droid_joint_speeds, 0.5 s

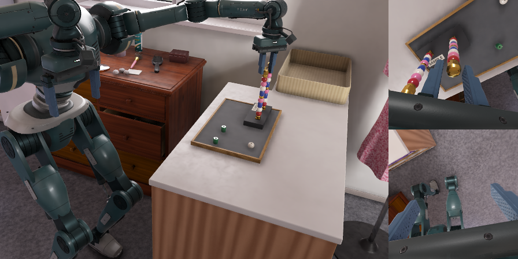R joints 130 52 -102 115 -60 98 -117, 362 -205 302, 0 0 -100, 0 -100 0, 110. L joints 109 49 -104 51 -80 97 149, 556 464 232, 1 -1 -100, -53 -85 0, 30. Torso joints 355. Base. Camera 991 -664 685, -46 72 -52, 82 56 5

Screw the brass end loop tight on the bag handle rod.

[0.00, 0.00, 0.00, 0.00, 0.00, 0.00, 0.00, 0.00, 0.00, 0.00, 0.00, 0.01, 0.00, 0.00, 0.00, 1.00, 0.000, 0.000, 0.000, 0.000]
